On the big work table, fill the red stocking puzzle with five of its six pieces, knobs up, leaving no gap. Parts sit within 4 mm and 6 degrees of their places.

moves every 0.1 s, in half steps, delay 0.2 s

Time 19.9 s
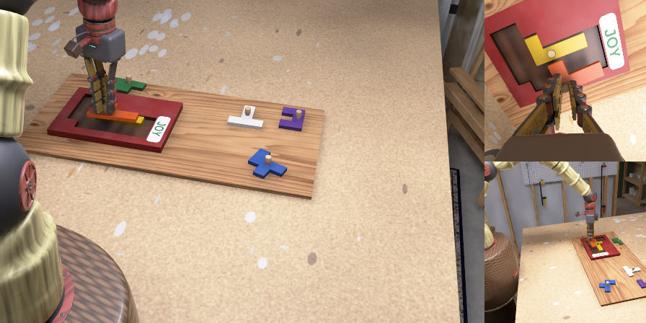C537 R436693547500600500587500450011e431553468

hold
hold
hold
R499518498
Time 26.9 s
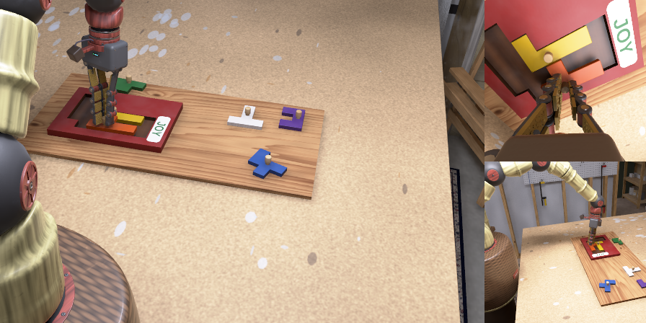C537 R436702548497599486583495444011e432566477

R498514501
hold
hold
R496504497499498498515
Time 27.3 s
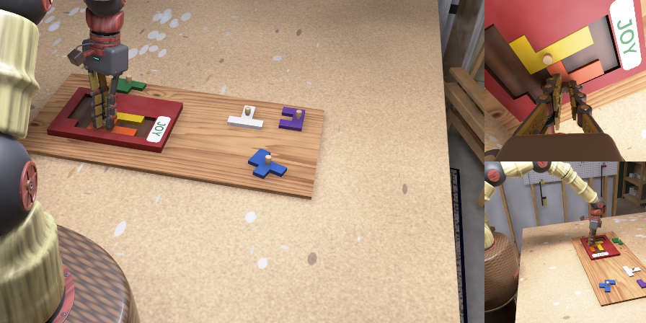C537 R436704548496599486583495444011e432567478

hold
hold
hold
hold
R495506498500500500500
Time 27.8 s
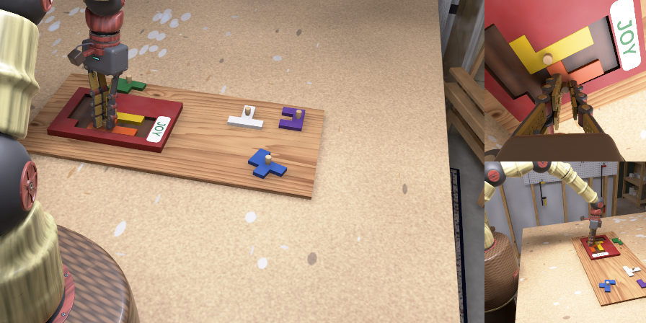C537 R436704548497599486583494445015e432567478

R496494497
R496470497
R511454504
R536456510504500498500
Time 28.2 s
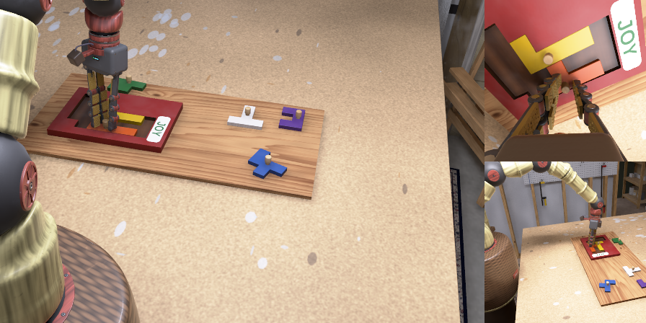C537 R436704548497599486583495445025e432567478

R567476515505502497500
R593490525507502497500
R609500530507500497500
R612504531509500496500
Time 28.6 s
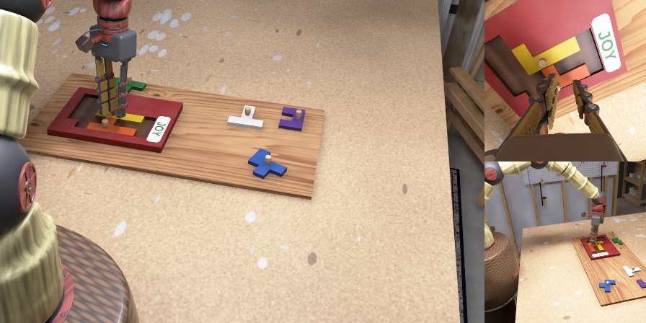C537 R443695550498599488583495444026e435562475

R612500531511500495500
R611500530511500495500
R610498528510500493500
R610502528508502494500
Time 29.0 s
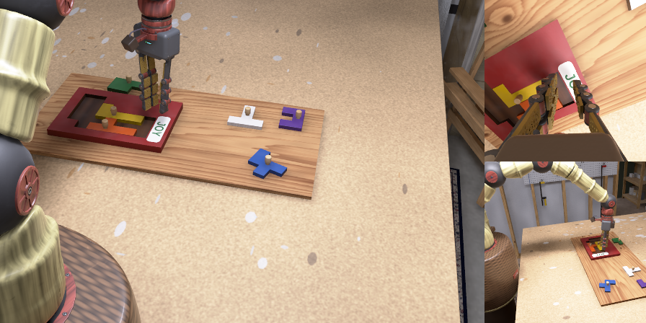C537 R467696557499600494583497444026e447565476

R610502532511502495500
R611506530511500495500
R606508528511500495500
R596508526508500494500
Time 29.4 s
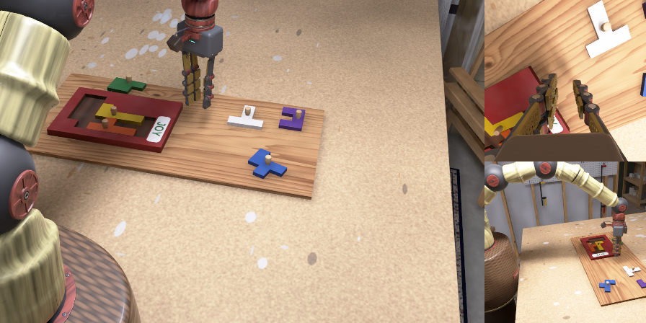C537 R491695564502600500582499443026e458571477

R578510521506500495500
R555512514507500497500
R530512508
R510506502
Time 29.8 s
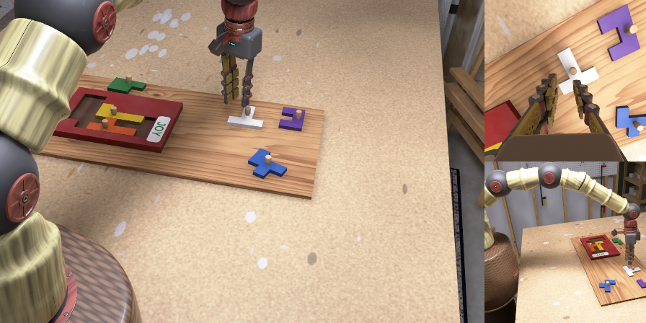C537 R512697569505600506582500443026e468579478

hold
hold
R493514499
R493528499
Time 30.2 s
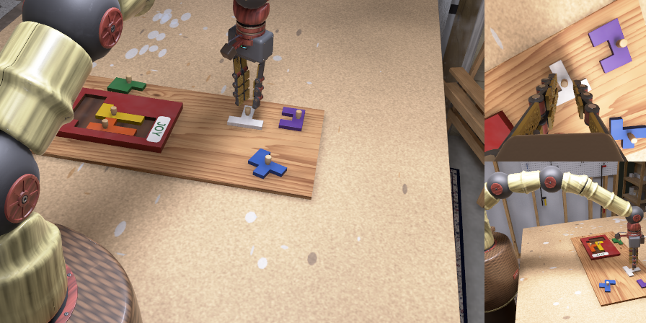C537 R516698570505600508582500443026e471581478

R495534498
R497526499
R496514497
hold
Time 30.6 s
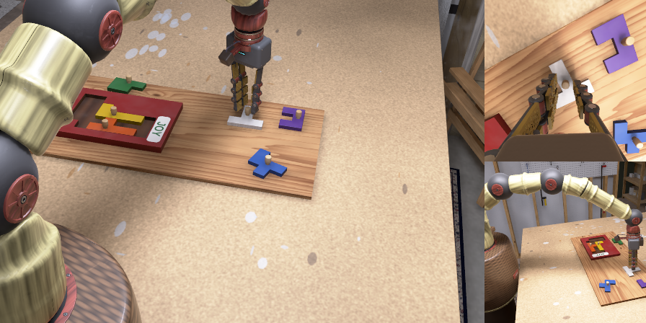C537 R516703571505600508582500443026e471584478

R495500498
hold
R496502497499500498474
hold
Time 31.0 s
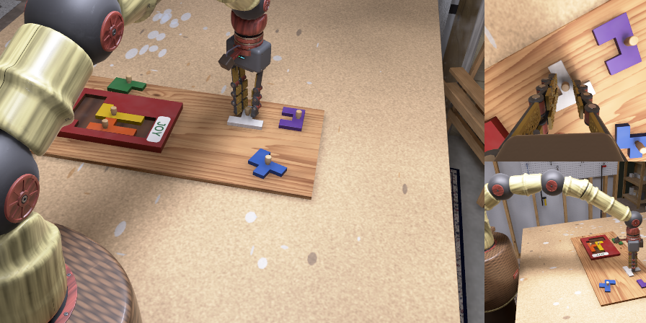C537 R516705571505600508582500443026e471585479

hold
hold
hold
hold
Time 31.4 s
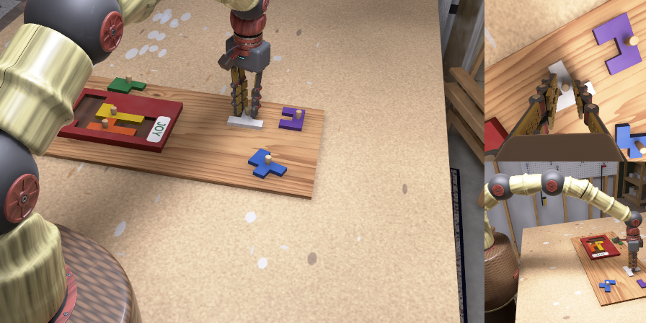C537 R516705570506600508582500443023e471585479

hold
hold
R496496497
R496470497
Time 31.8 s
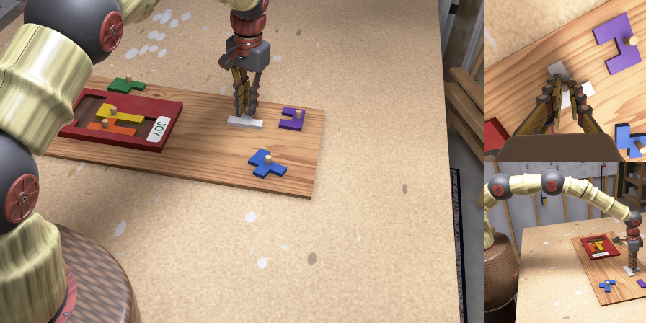C537 R516705570506600508582500443011e471585479

R492442497500498500500
R472434493500484500500
R447450485500466500500
R416476477500446500500
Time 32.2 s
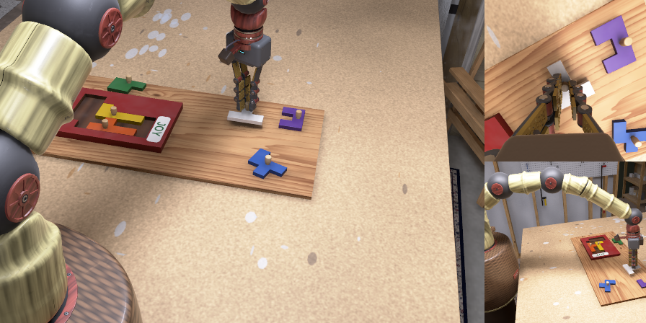C537 R516699570506599508582500443011e470581478

R396492471498432501500
R388502469497426499500
R388502469500424500500
R388500469498424501500
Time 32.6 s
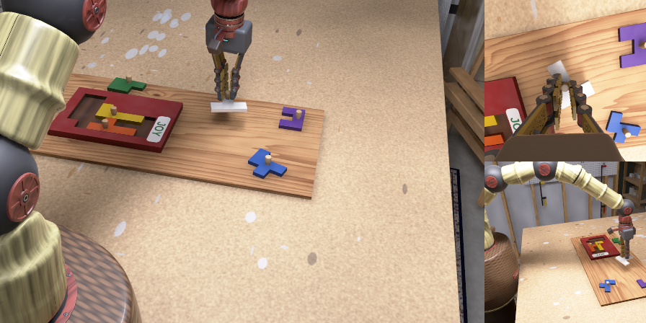C537 R501692566503599510597500475011e463568474

R387496467498424501500
R386496469498424501500
R388498469498426501500
R397500469498430501500
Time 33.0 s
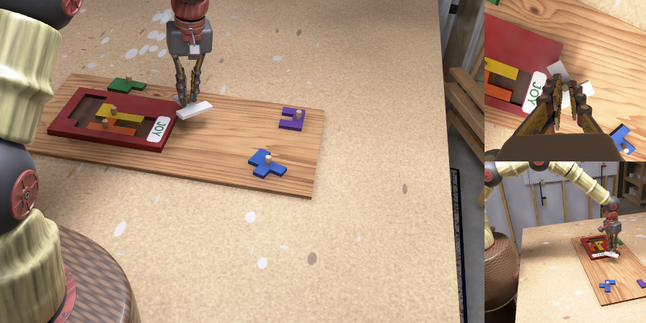C537 R478692560498600510596499529011e453560471

R408502473498438501500
R432504481500452500500
R454508486500468500500
R477514493499484503500
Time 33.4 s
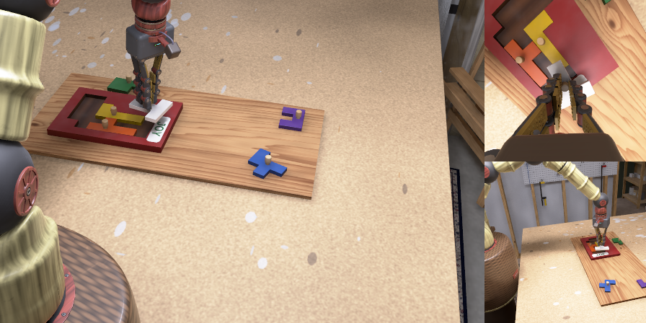C537 R457692554494600507570500572011e444555469

R488518497
R495514498
hold
hold
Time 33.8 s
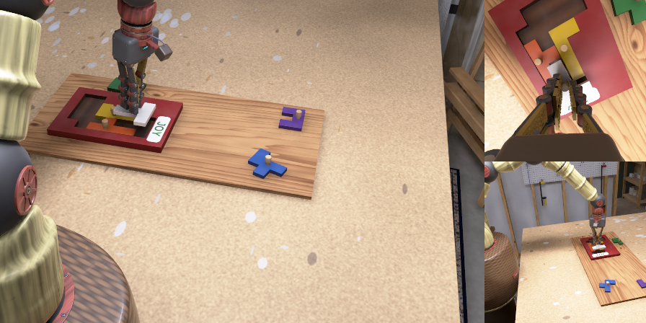C537 R451694552492599505558501581011e442556469

hold
hold
hold
R497500499
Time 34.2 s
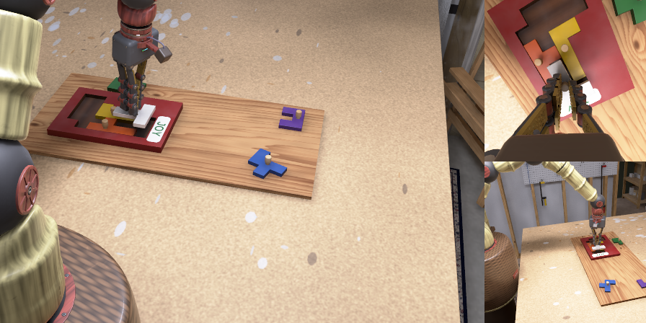C537 R451694552491599506558500581011e441556469

hold
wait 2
R496518500
R496534500
R495536498
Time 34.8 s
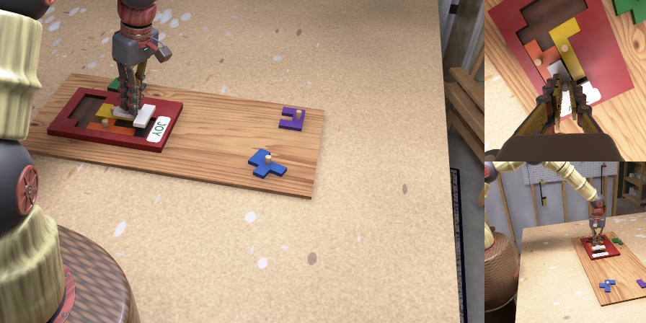C537 R451694552491599506559500581011e441556469

R496522500502498499500
R496510500
R496506497
R496506497
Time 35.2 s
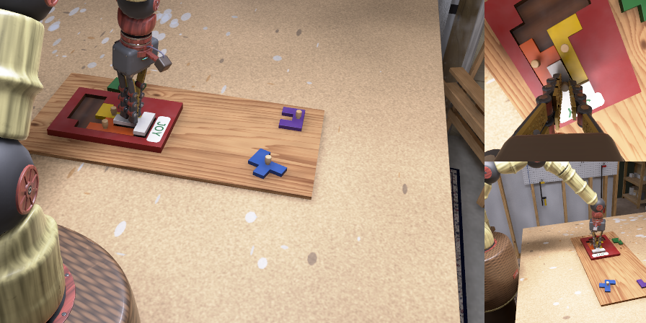C537 R451700552491599506558500581011e442559471

R497510499
R497514499
R497520499
R497516499
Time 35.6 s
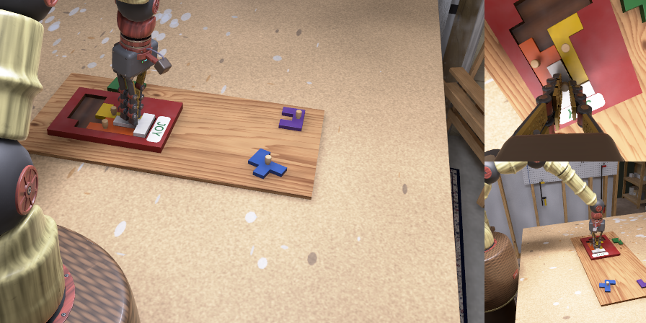C537 R451701552492599506558500582011e442560471

R497506499
hold
hold
R496502497500500500515
hold
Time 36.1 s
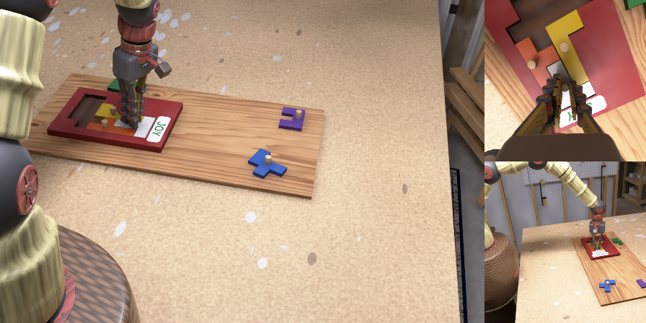C537 R451703552492599506558500582011e442561472

hold
hold
hold
hold
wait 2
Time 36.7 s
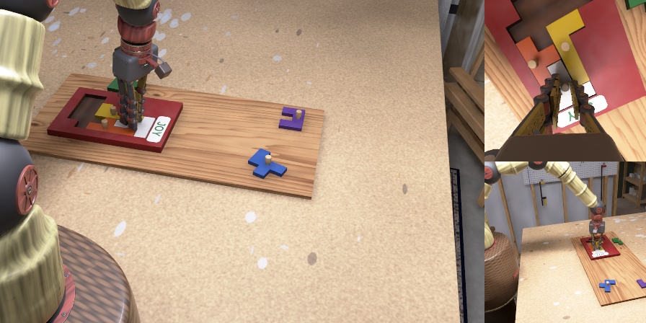C537 R451703552492599506558500582020e442561472

R496488502
R496466500
R509456496499506498500
R533466485499514498500
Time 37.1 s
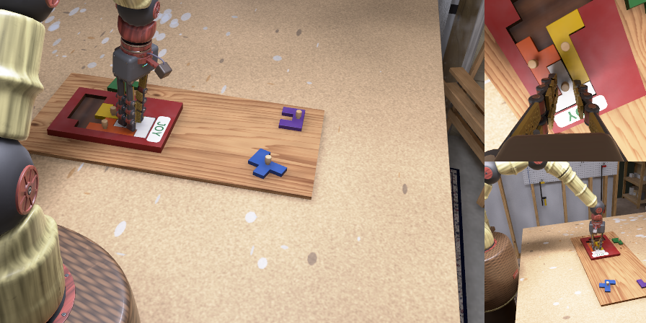C537 R451703552491599506558500582026e442561472

R562484473496524497500
R589492465496532497500
R604496462496538497500
R606498457496540497500
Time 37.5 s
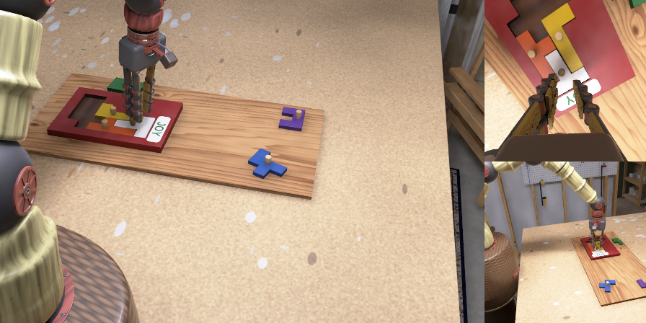C537 R457696549493600506565500576026e445556468

R606500457496540497500
R604500458496540495500
R604502458496540495500
R604502458496538495500
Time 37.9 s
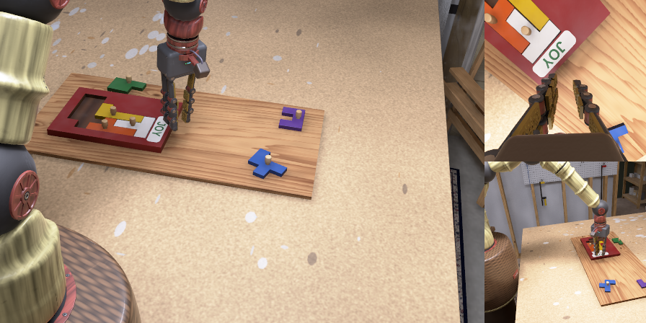C537 R480695541496600505583501555026e455553464

R606504457496538497500
R607506459496540497500
R600508460495538498500
R591510464495534498500
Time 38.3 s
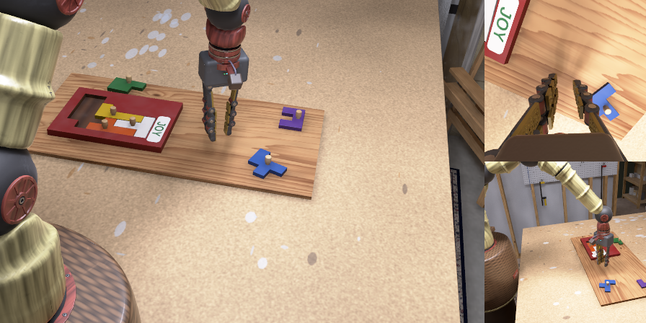C537 R502695532498600503595501530026e466554460

R574512470496528497500
R554514479498522496500
R529512486499514498500
R510506493
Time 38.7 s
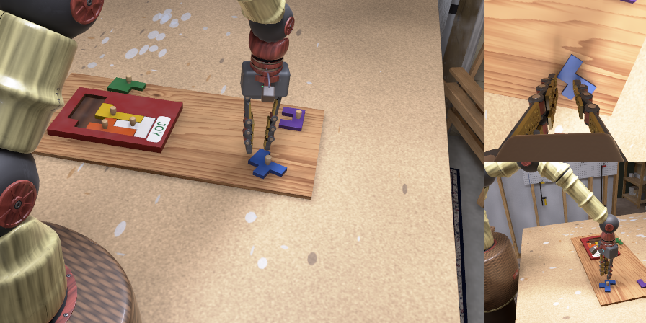C537 R522697525499600501600501505026e476557457

hold
R496500500
hold
hold
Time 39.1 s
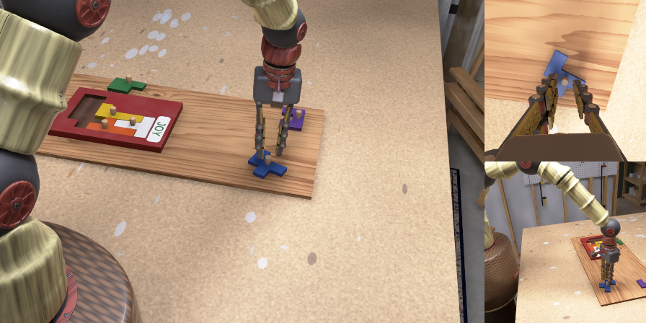C537 R527699523499600500600501499026e479558457

R498514501
R496526502
R496532500
R496528500
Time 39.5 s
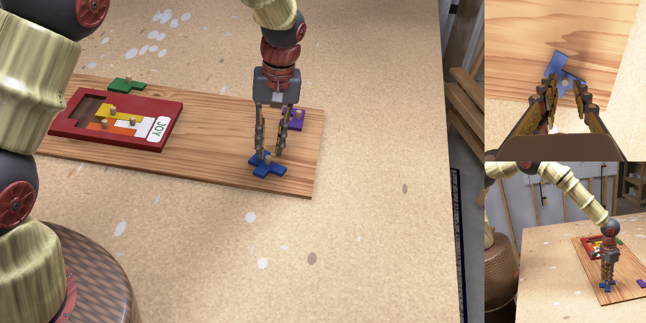C537 R527700523500600500600500499026e479559457

R497516499
hold
hold
hold
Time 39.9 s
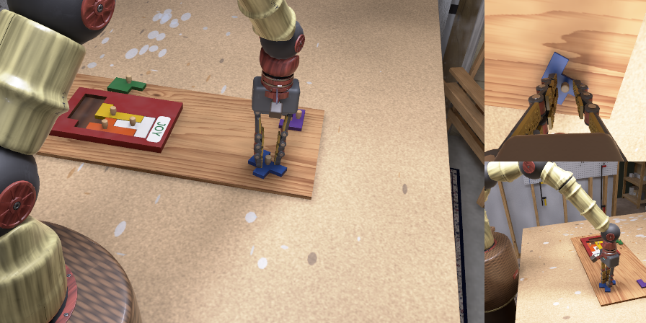C537 R527705524499600500600501499026e480563459

R495500498499500498474
hold
hold
R497500499
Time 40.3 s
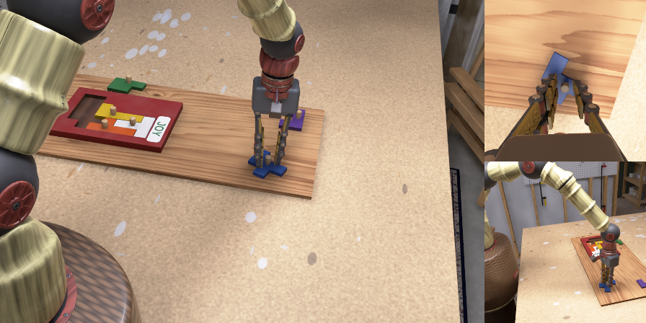C537 R527705524500600500600500499026e480563459

hold
hold
hold
hold
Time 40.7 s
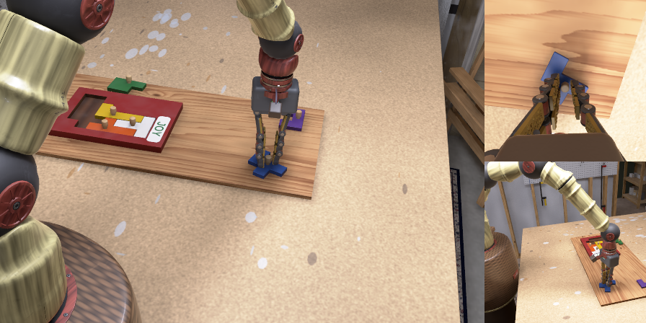C537 R526705523500600500600500499014e480563459

hold
hold
R497496499
R497470499
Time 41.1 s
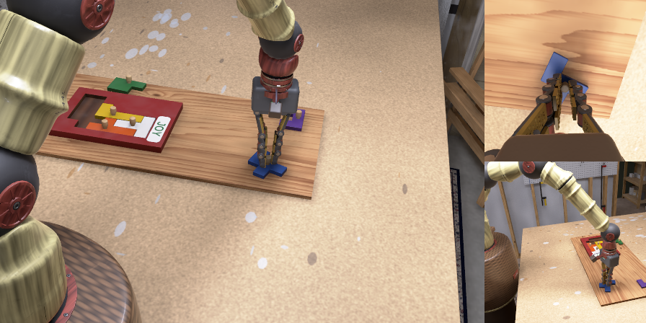C537 R526705523500600500600500499011e480563459

R494442501
R473436508500498500500
R447452514498496501500
R421476524498492501500
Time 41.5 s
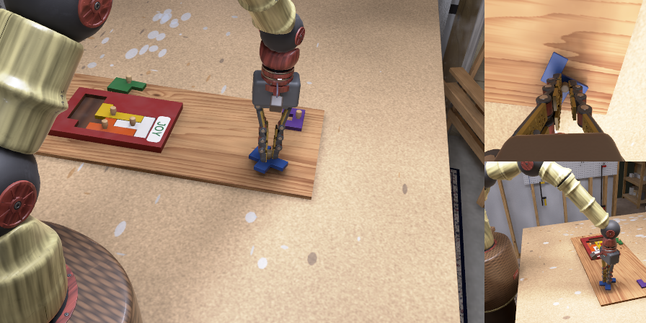C537 R527699524500600500600500499011e478559457

R404492530500490500500
R394504532500490500500
R394502532500490500500
R394500532501490502500
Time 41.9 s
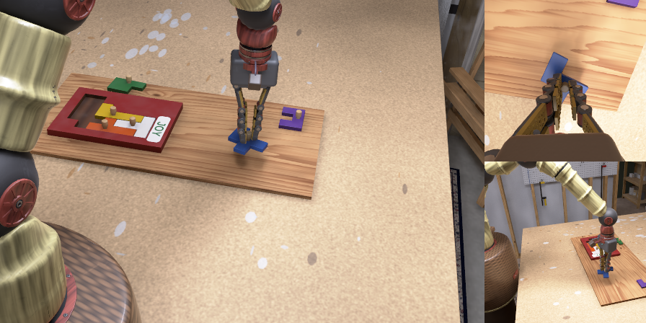C537 R512693528500600500600500504011e470553458

R394500532501490502500
R394502532501490502500
R394500532500490500500
R394500532500490500500
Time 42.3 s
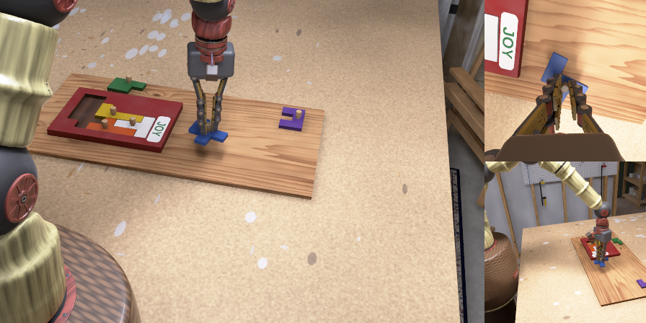C537 R491693535500600500599500512011e459552462

R394498532500490500500
R394498532501490502500
R394498532501490502500
R394498532501490502500
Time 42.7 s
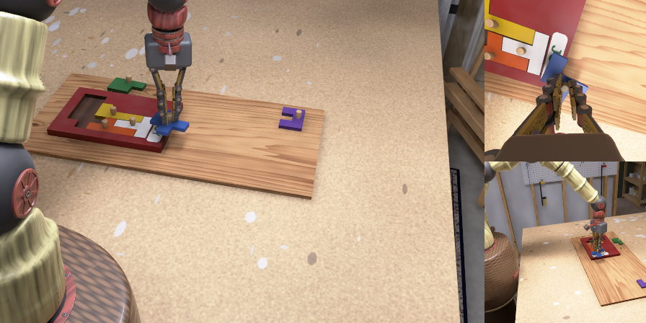C537 R470692542501600500598499519011e448552465

R394498532500490500500
R394498532500490500500
R395500531501490502500
R404502530501490502500
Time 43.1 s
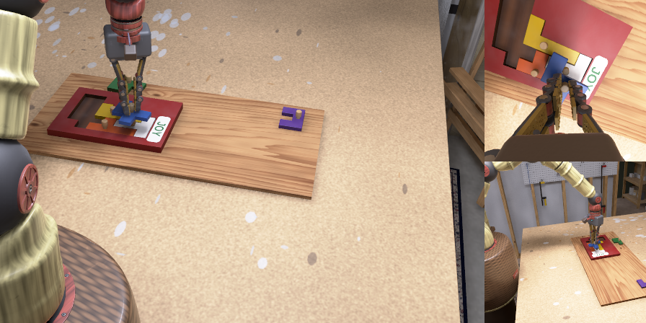C537 R448692549501600500597499526011e436554469

R415504526501492502500
R436506519500494500500
R455508512
R476514505501498502500
